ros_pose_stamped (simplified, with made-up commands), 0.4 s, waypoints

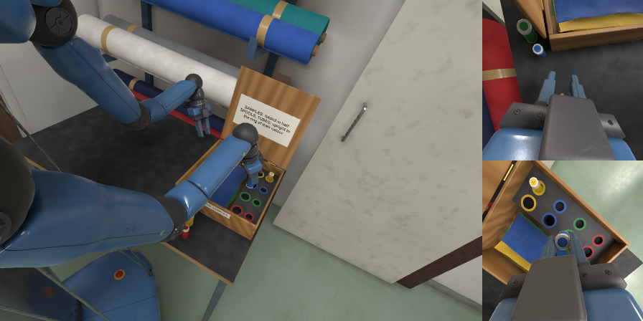R 594 92 151, 37 2 -93, 6 -100 0, 29. L 512 442 90, 20 -43 -88, -91 -42 0, 30. Base. Camera 217 -378 753, 41 62 -67, 91 -35 22
right_pose: {position: {x: 0.5942, y: 0.0923, z: 0.1509}, orientation: {x: -0.981, y: -0.028, z: -0.191, w: 0.004}}
right_gripper: {position: 0.0288}
left_pose: {position: {x: 0.5116, y: 0.4421, z: 0.0903}, orientation: {x: 0.819, y: -0.520, z: 0.203, w: 0.131}}
left_gripper: {position: 0.0299}
base: {forward: 0.0000, left: 0.0000, turn_left: 0.000}

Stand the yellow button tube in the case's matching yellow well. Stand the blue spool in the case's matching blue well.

right_pose: {position: {x: 0.6325, y: 0.1262, z: 0.1349}, orientation: {x: -0.982, y: 0.011, z: -0.190, w: -0.002}}
right_gripper: {position: 0.0250}
left_pose: {position: {x: 0.5557, y: 0.4586, z: 0.0690}, orientation: {x: 0.774, y: -0.585, z: 0.191, w: 0.146}}
base: {forward: 0.0001, left: 0.0000, turn_left: 0.000}
